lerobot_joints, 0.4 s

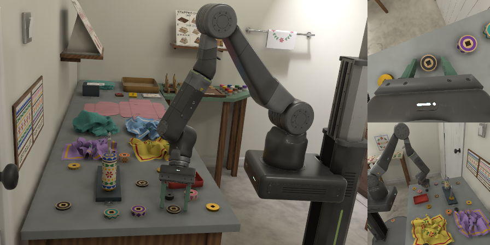R joints -15 54 99 69 32 52, 456 200 18, 8 54 -84, 99 -15 0, 62. Torso joints 482. Base. Camera 530 1231 592, -8 -96 -28, -100 6 8
{"j1.pos": -15.3, "j2.pos": 53.8, "j3.pos": 98.8, "j4.pos": 69.1, "j5.pos": 32.4, "j6.pos": 52.1, "grip.pos": 56, "t1.pos": 482.1, "forward.pos": 0.0, "left.pos": 0.0, "turn_left.pos": 0.0}

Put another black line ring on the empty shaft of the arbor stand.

{"j1.pos": -15.4, "j2.pos": 53.8, "j3.pos": 98.8, "j4.pos": 69.0, "j5.pos": 32.3, "j6.pos": 52.3, "grip.pos": 30, "t1.pos": 482.1, "forward.pos": 0.0, "left.pos": 0.0, "turn_left.pos": 0.0}
